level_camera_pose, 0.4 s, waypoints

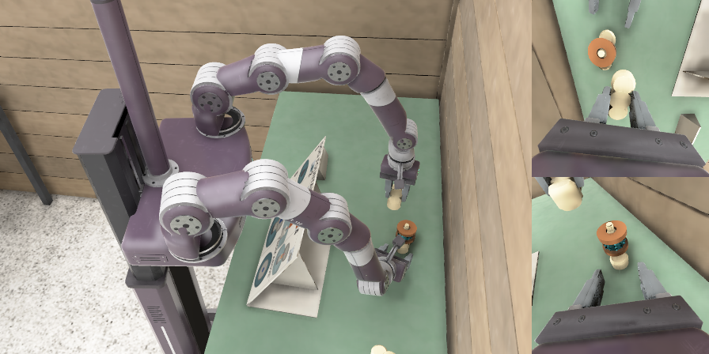R 258 1250 884, 43 54 72, 86 0 -51, 60. L 272 1152 1022, 1 100 0, -92 0 39, 35. Base. Camera 1287, -6 72 69, 100 8 0
R565812471543554572586500449060 L568788505501600500408500539035 B500500500

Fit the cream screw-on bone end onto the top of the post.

L569788501501600500408501540025
